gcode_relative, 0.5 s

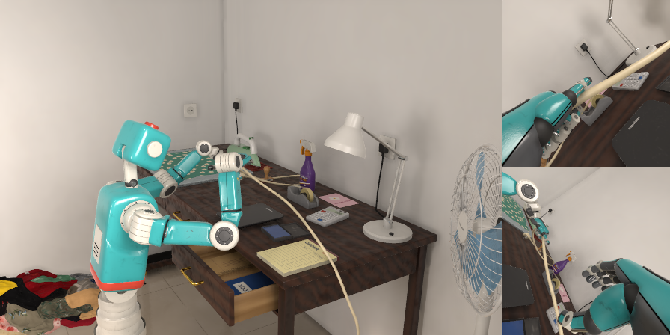R 404 -96 409, 46 41 -79, 59 53 61, 44, tips 10 4 82, 14 58 83, 3 58 83, -8 58 80, -18 59 72. L 540 173 313, 33 -34 -88, -90 16 -40, 0, tips 44 -58 58, 15 -30 36, 4 -28 32, -8 -27 30, -19 -24 30. Camera -281 -1344 832, 48 83 -28, 87 -50 0

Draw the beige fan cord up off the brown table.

T1 G91 G1 X0.1 Y-0.3 Z0.0 A0.0 B0.0 C0.0 S44.6
T2 G91 G1 X18.6 Y9.7 Z16.8 A-0.3 B-17.4 C4.4 S0.1
T2 M100 (thumb) -2.3 1.2 1.6
